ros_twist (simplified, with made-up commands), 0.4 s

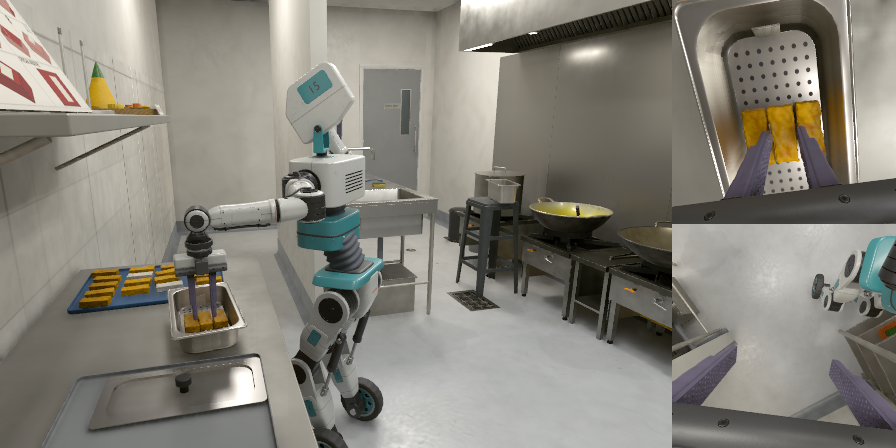R 233 -452 423, 0 0 -100, 0 100 0, 128. L 72 703 46, 0 0 -100, -69 -72 0, 36. Base. Camera -719 1567 555, 41 -88 -23, -91 -42 -1

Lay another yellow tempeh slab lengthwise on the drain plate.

right_twist: {linear: {x: 0.000, y: 0.000, z: 0.000}, angular: {x: 0.00, y: 0.00, z: 0.00}}
right_gripper: {position: 0.128}
left_twist: {linear: {x: 0.066, y: -0.018, z: 0.099}, angular: {x: -0.01, y: 0.00, z: -0.13}}
left_gripper: {position: 0.040}
cmd_vel: {linear: {x: 0.000, y: 0.000}, angular: {z: 0.000}}
